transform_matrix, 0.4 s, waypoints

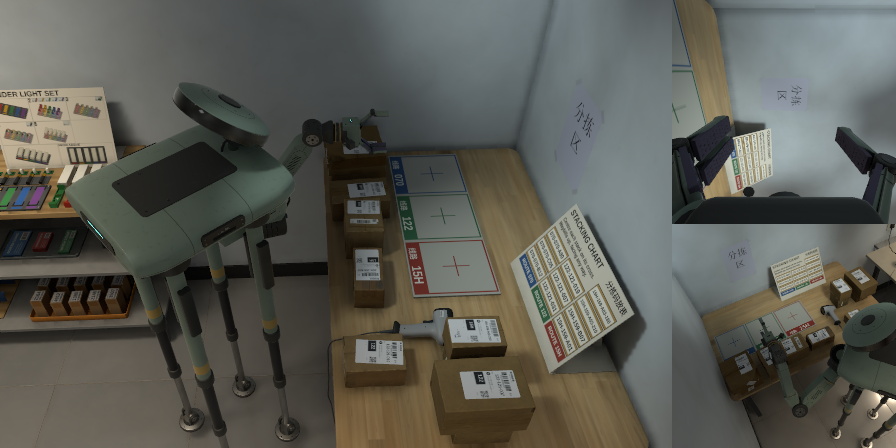R 719 -23 353, 77 -64 0, 0 0 100, 120. Base. Camera -469 -1082 1438, 49 54 -69, 74 -67 -1
matrix: 0.643 0.004 0.766 0.719 0.766 -0.002 -0.643 -0.023 -0.001 1.000 -0.004 0.353; gripper: 0.120
base: 0.000 0.000 0.000

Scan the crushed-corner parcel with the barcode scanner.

matrix: 0.642 0.003 0.767 0.719 0.767 -0.002 -0.642 -0.023 -0.001 1.000 -0.004 0.353
base: 0.050 0.059 0.000
